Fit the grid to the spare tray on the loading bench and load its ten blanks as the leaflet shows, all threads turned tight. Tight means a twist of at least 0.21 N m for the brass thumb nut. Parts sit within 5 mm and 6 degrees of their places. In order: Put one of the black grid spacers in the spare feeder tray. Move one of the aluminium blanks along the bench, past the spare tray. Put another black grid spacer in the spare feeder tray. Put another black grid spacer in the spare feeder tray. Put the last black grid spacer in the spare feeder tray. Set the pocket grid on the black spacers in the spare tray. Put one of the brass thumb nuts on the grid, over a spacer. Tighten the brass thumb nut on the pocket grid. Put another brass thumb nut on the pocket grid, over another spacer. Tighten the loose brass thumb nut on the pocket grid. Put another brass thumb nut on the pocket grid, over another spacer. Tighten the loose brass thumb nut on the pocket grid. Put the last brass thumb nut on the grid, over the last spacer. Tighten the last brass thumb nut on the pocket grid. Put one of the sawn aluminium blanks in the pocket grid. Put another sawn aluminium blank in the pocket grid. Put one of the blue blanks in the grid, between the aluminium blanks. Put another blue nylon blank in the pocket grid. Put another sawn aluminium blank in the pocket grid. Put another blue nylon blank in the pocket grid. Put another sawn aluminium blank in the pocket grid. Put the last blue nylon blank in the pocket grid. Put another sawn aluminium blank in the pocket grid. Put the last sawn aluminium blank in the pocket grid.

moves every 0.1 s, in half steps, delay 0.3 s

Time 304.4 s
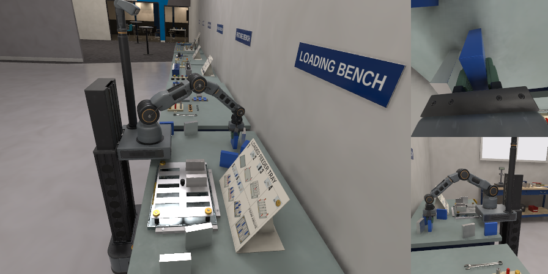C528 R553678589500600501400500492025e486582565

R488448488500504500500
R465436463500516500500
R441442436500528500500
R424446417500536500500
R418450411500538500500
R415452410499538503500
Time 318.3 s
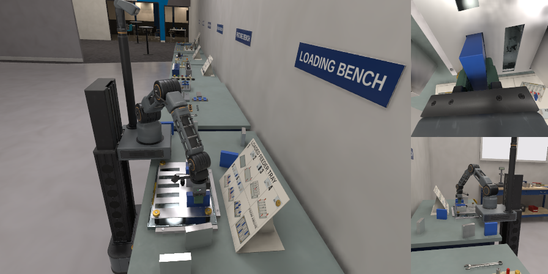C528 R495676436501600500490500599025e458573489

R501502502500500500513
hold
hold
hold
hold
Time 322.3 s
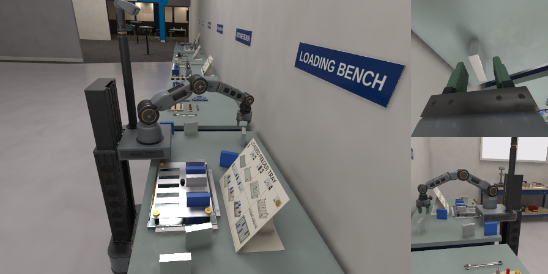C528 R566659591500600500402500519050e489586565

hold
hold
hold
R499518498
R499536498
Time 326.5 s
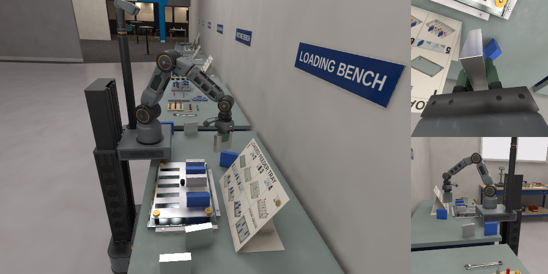C528 R524641509501600500447500585025e454548531

hold
R502496499 B496500500
B484500497
B469500492
B455500488
B447501486
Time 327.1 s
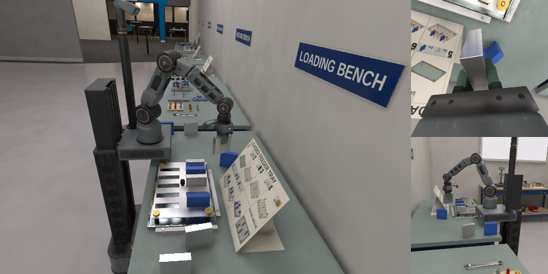C528 R524642508500600500448500585025e454548530

B446501486
B452501488
R500496500 B462500492
B477500495
hold
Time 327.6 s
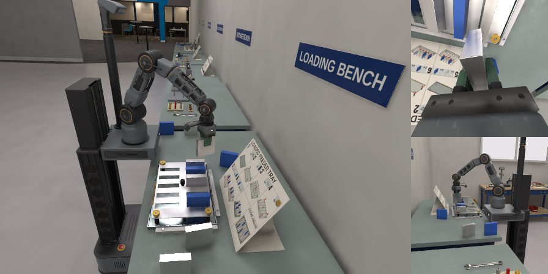C528 R499642500501600500451500587025e431548526

hold
hold
hold
R502496478500506500500
R508498451500512500500
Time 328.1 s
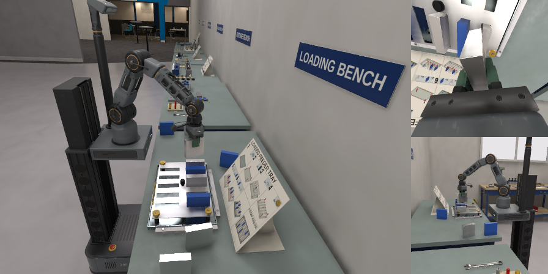C528 R488642497500600500453500588025e420548524

R512500419500518500500
R512502400500524500500
R515502390500528500500
R516504383499528498500
R516512383499528498500
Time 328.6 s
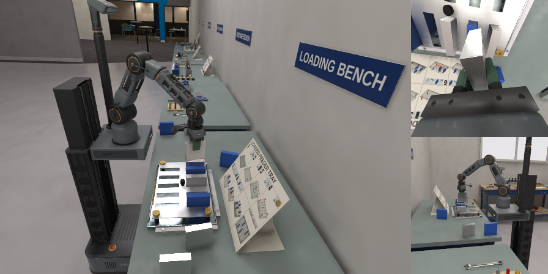C528 R489642488500600500460500592025e423551520

R515526390498526501500
R511554422498520501500
R506578456500512500500
R502574484
R501550497
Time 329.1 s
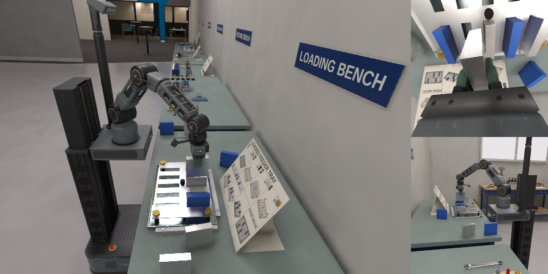C528 R493646458500600500484500599025e431562504

R499524503
R499506503
hold
hold
hold
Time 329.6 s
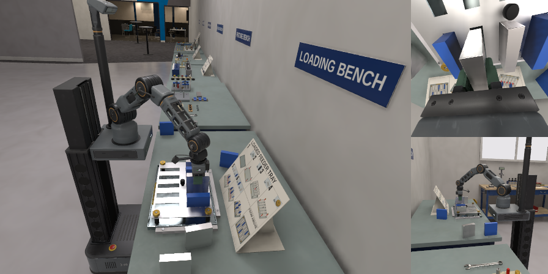C528 R494663452500600500489500599025e437571498

hold
hold
R499494503
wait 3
R498508501499500498500
R498520501
R498528501
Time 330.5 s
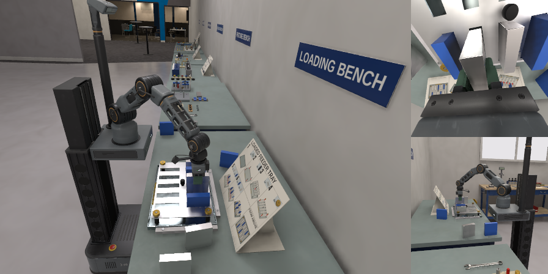C528 R494663452500600500489500599025e437571498

R500530500
R500536500
R500542500
R500536500
R499522503
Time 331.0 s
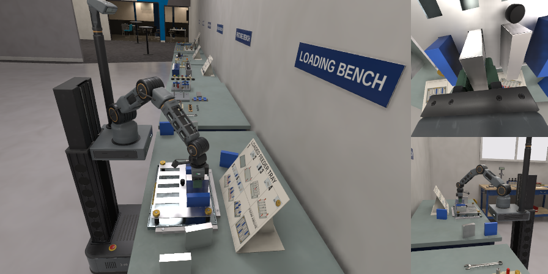C528 R494669452501600500489500599025e438573497

R499506503
hold
R500498500
hold
R500502500499500498513
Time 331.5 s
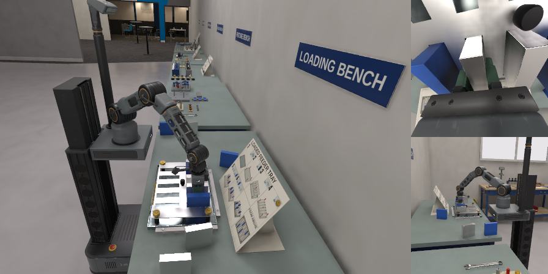C528 R494677452501600500489500599025e440578495

hold
hold
hold
hold
hold
R500496500
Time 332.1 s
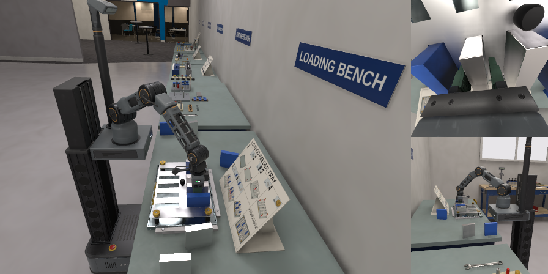C528 R494678452501600500489501599038e440578495

R500476500
R500450500
R498420501
R502400504500502500512
R515402526500504500500
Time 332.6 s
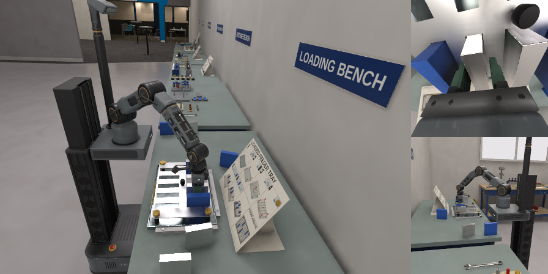C528 R494674452501600500489501599038e440577496

R530420552503508501500
R546458580501510502500
R556492594500512500500
R560512603500514500500
R561514605501516502500
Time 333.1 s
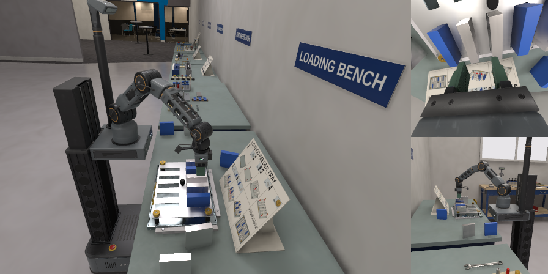C528 R498651459502600500494500600049e435566503

R560514603500516500500
R562514602502514499500
R563516604502514499500
R561516605500514500500
R560514603500514500500
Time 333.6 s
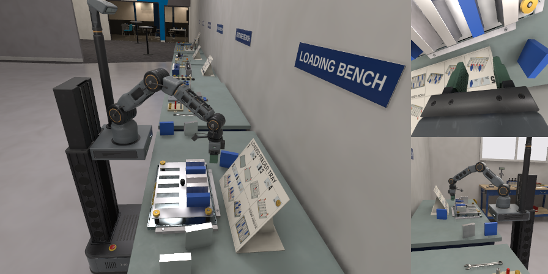C528 R514654487501600499507501600050e442567514

R560514603502514499500
R558516597502514499500
R552518589500512500500
R534524562500508500500
R518528534502506499500
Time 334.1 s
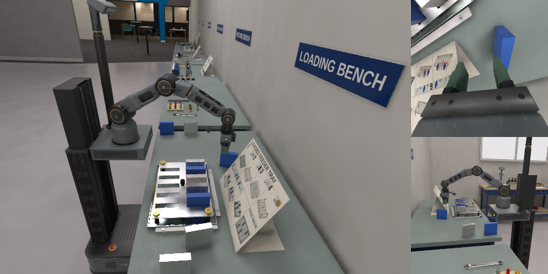C528 R532658517500600500521500598050e454578528

R506518510
R503506501
hold
hold
hold
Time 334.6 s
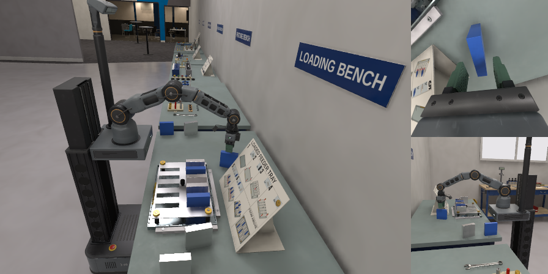C528 R538663526500600500526500597050e458584532

hold
R500518500
R499538498
R499552498
R501556497500500500460
R499550498500500500460
R499538498499500498460
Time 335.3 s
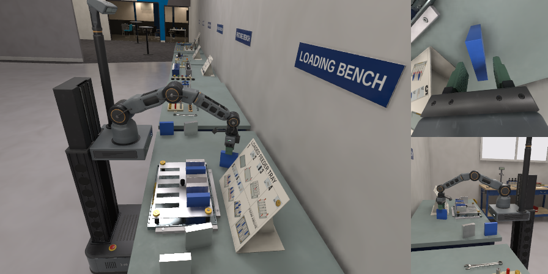C528 R538668525500600500526500597050e459586532

R500522500
hold
R500500500500500500460
R500498500500500500465
hold
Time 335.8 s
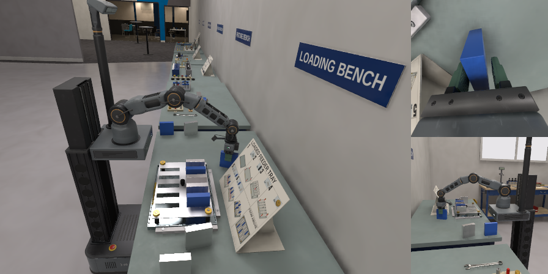C528 R538678525501600500526500597040e461592532

hold
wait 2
R500474500
R497442499
R492406497500502500500
R480390493
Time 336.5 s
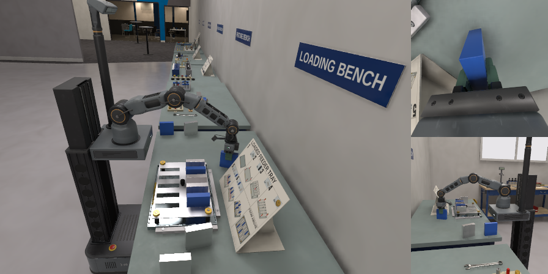C528 R538678525501600500526500597025e461591532

R457388485500504500500
R430400477500506500500
R403428471501510502500
R390454465499512503500
R380474461499512503500
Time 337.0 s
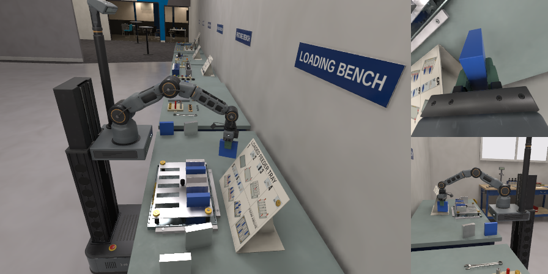C528 R531653523501600500528500596025e450571531

R375486461500512500500
R375496461500512500500
R377500458501512502500
R378500456501512502500
R377502454499514503500
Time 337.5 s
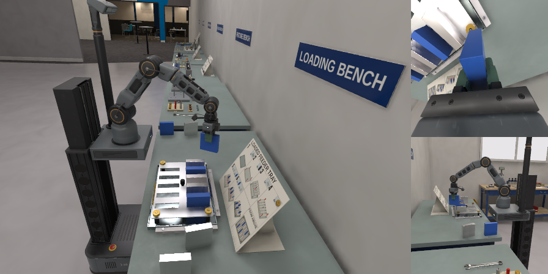C528 R504645515501600500537500593025e431554529

R380502450499514503500
R383504447500514500500
R384504440500514500500
R385506437499514503500
R389506436499514503500
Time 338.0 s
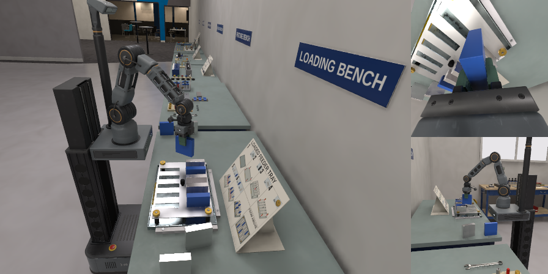C528 R472645503501600500548500588025e410544528

R389508431498514501500
R392508428498516501500
R393510425499516503500
R399510425499516503500
R406508431499514503500
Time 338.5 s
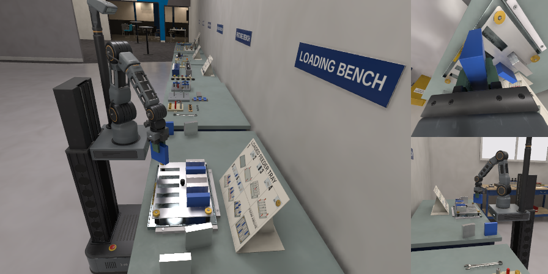C528 R439647485502600499560500580025e394541530

R425506445498510501500
R447504461500508500500
R472502479
hold
hold
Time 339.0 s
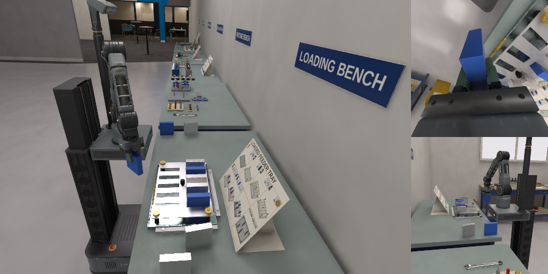C528 R417649469501600499569500573025e392541526

hold
hold
hold
R502500499
hold
hold
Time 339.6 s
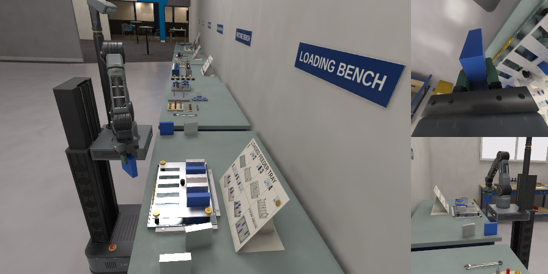C528 R413650466501600499570500571025e392541524

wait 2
B500500505
B500500513
B500500523
B500500532
B500500541
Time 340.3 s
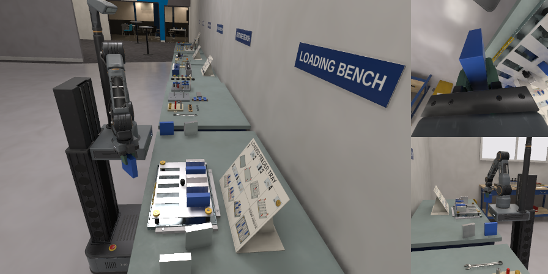C528 R414650466501600499570500572025e393541524

B501500550
B501500557
B501500563
B501500569
B501500574
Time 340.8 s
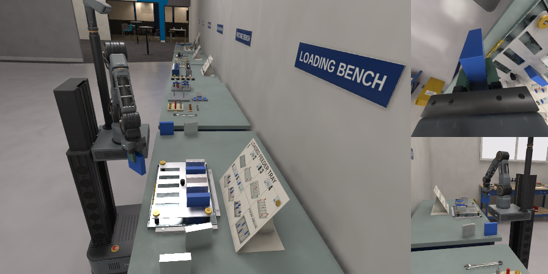C528 R422650472501600500560500580025e394541526

R503498501 B501500578
B501500581
B501500583
B501500584
B501500584
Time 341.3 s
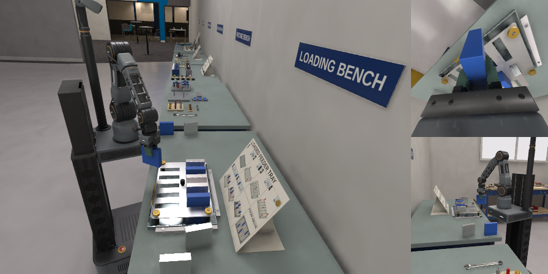C528 R439650489501600500535500594025e396541534

B501500582
B501500579
B500500576
B500500573
B501500566
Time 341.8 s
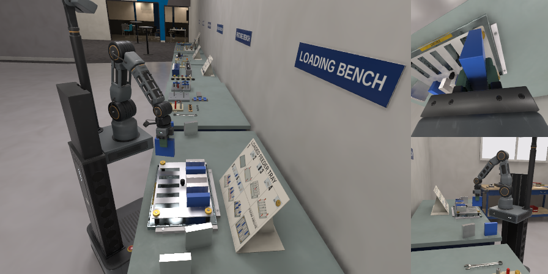C528 R450650509501600500508500600025e397541540

B501500559
R500498500 B501500553
B501500545
B501500536
B500500527
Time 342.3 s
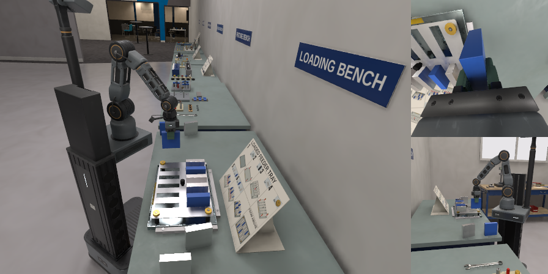C528 R454650530501600500482500598025e395541546

B500500518
R499498498 B500500509
hold
hold
R501502476500504500500 B500500500
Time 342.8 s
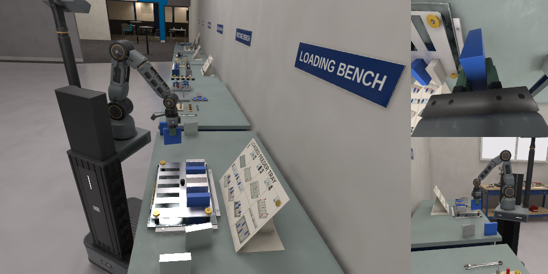C528 R454650540501600500470500595025e394541548

R501508450500506500500
R504514420500510500500
R506518400500514500500
R507520387500516500500
R506522385498514501500
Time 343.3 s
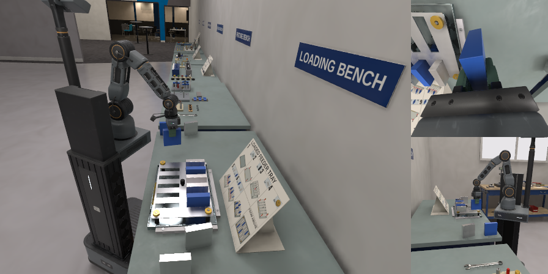C528 R454651533501600501473499596025e397542546

R503524388498514501500
R504526399498514501500
R504532431
R501532467497504499500
R500520489
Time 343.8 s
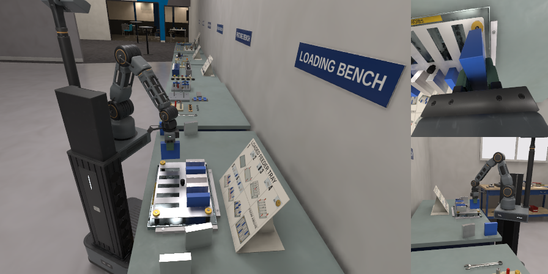C528 R455657506500600501485499599025e405546536

hold
hold
hold
hold
hold
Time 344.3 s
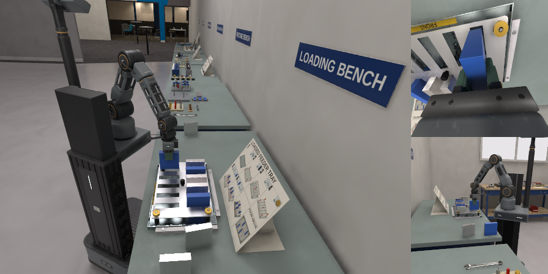C528 R456663497501600500489500599025e410549529

R501512502
R501524502
R501530502
R500532500
R498540501
R500544500
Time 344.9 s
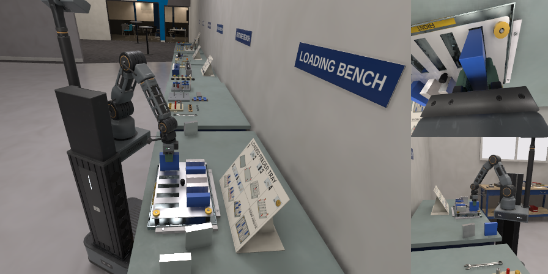C528 R456667497501600500489500599025e412550528

R500536500
R500524500
R498510501
R500502500
hold
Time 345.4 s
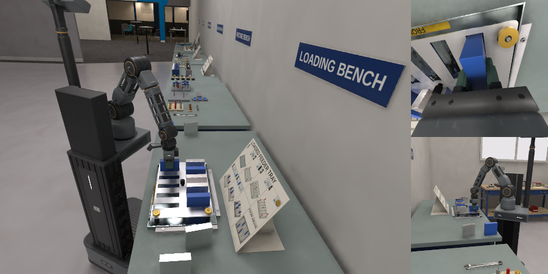C528 R456678497501600500489500599025e419556523

hold
R500502500500500500513
hold
hold
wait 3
R500486500
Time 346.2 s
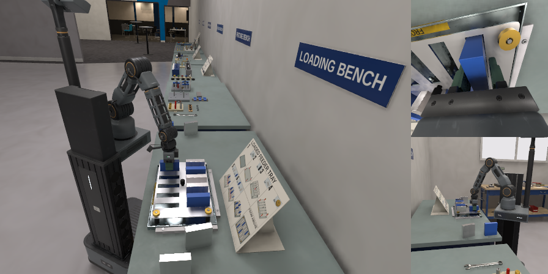C528 R456678497501600500489500599038e419556523

R500462500
R500432500
R500404500
R501396519500500500512
R506408552500498500500
